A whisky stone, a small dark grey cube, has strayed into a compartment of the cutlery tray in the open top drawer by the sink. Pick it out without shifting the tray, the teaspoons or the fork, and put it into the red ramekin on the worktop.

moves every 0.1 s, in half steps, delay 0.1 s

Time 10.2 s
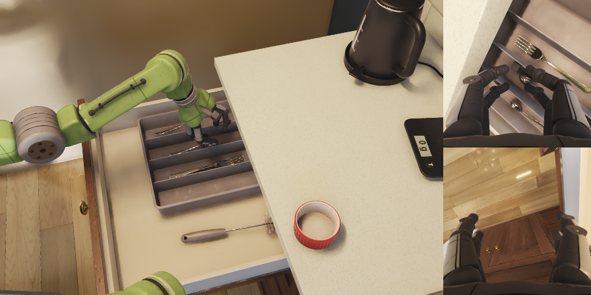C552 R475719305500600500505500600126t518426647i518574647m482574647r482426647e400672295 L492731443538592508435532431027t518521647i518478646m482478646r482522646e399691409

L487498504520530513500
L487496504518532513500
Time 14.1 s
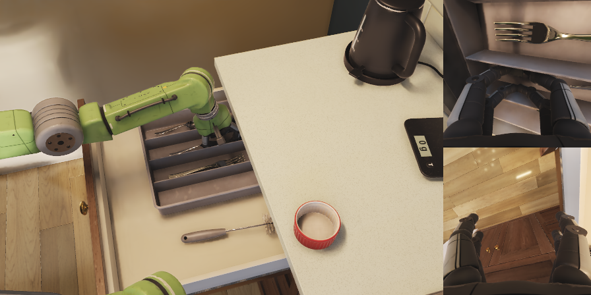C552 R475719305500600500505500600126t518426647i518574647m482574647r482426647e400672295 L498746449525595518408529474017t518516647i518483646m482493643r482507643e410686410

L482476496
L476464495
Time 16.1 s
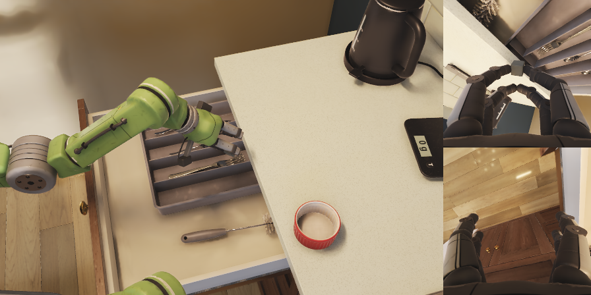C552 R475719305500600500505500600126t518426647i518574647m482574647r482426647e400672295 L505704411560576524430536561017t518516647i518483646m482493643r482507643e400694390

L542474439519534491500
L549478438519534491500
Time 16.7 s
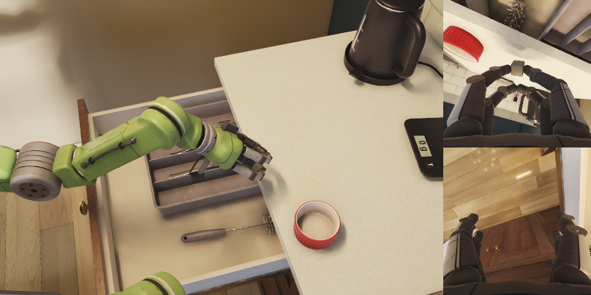C552 R475719305500600500505500600126t518426647i518574647m482574647r482426647e400672295 L520698393573567514459526587017t518516647i518483646m482493643r482507643e405691385

L566484432519536491500
L568484432519536491500
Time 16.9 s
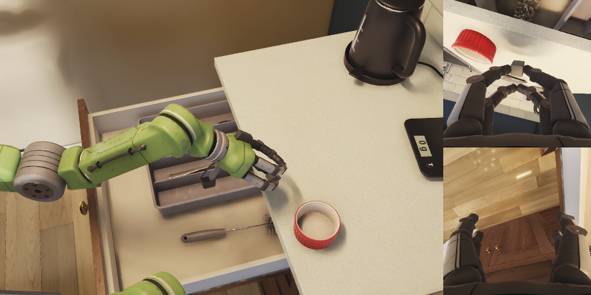C552 R475719305500600500505500600126t518426647i518574647m482574647r482426647e400672295 L529696385577563509473519594017t518516647i518483646m482493643r482507643e411687382

L568484432519536491500
L567484434519534491500
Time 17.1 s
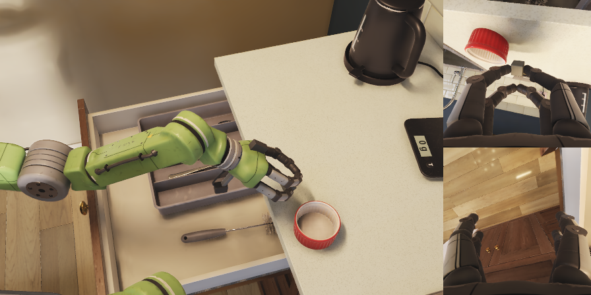C552 R475719305500600500505500600126t518426647i518574647m482574647r482426647e400672295 L534695380579561504483515597017t518516647i518483646m482493643r482507643e413684381

L565484438517534490500
L551486450513528492500
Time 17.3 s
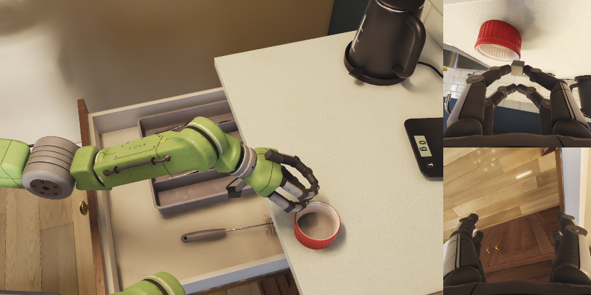C552 R475719305500600500505500600126t518426647i518574647m482574647r482426647e400672295 L544693371581558498498506600017t518516647i518483646m482493643r482507643e419676378

L533490466509518495500
L514494484504510497500t500489496
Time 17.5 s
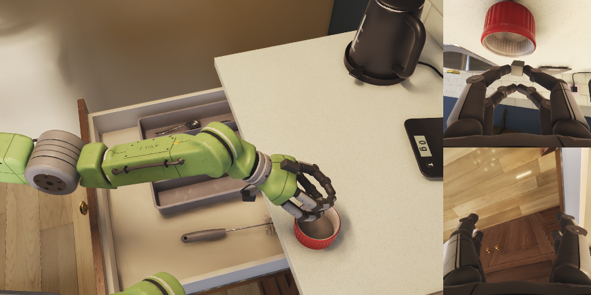C552 R475719305500600500505500600126t518426647i518574647m482574647r482426647e400672295 L548692367582557494506502600017t518516647i518483646m482493643r482507643e421673378

L501496494502504498500
hold
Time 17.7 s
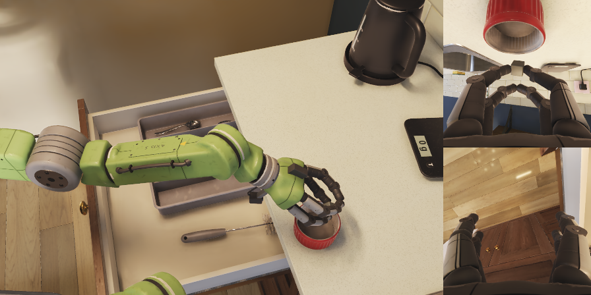C552 R475719304500600500505500600126t518426647i518574647m482574647r482426647e400672295 L550692365582556491510500599017t518516647i518483646m482493643r482507643e422670377

hold
hold
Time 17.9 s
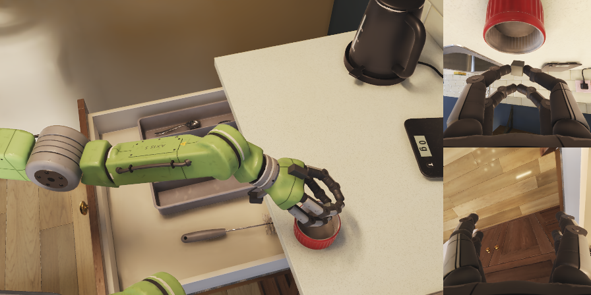C552 R475719305500600500505500600126t518426647i518574647m482574647r482426647e400672295 L550692365582556491511500599017t518516647i518483646m482493643r482507643e422670377

hold
L496498501
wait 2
L496498501
hold
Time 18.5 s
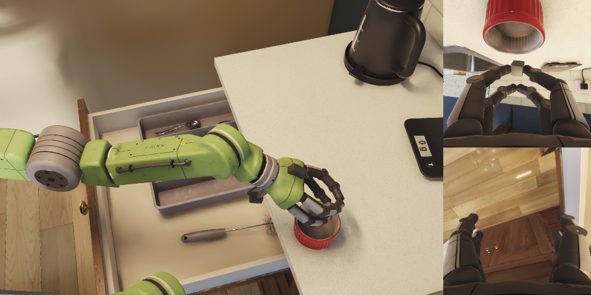C552 R475719305500600500505500600126t518426647i518574647m482574647r482426647e400672295 L550692365582556491510500599017t518516647i518483646m482493643r482507643e422670378

hold
L496512499
L496528497
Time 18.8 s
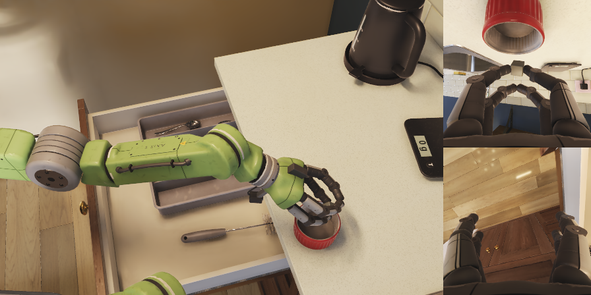C552 R475719305500600500505500600126t518426647i518574647m482574647r482426647e400672295 L550692365582556491510500599017t518516647i518483646m482493643r482507643e422670378

L496540497
L496540497
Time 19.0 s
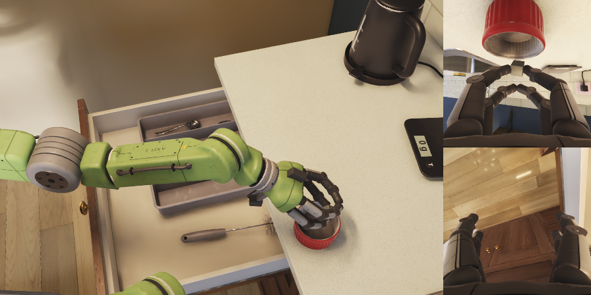C552 R475719305500600500505500600126t518426647i518574647m482574647r482426647e400672295 L550696365582556491510500599017t518516647i518483646m482493643r482507643e422671378

L496536499
L494526499
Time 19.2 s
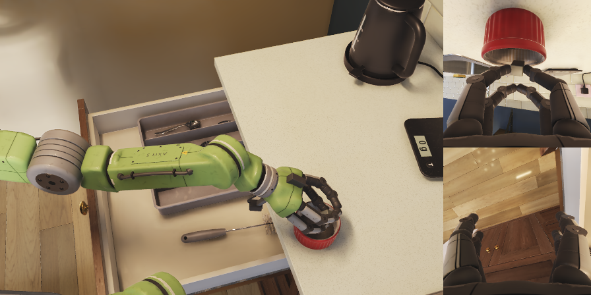C552 R475719305500600500505500600126t518426647i518574647m482574647r482426647e400672295 L550700364582556491510500599017t518516647i518483646m482493643r482507643e422673377

L494512499
L496504499t500492497i500509497m500502499r500498499
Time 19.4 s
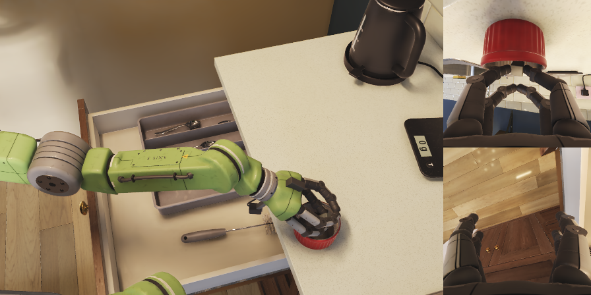C552 R475719305500600500505500600126t518426647i518574647m482574647r482426647e400672295 L550703364582556491510500599017t518516647i518483646m482493643r482507643e422674377

Lt500497499i500503499m500501500r500499500
Lt500501500i500499500m500499500r500501500
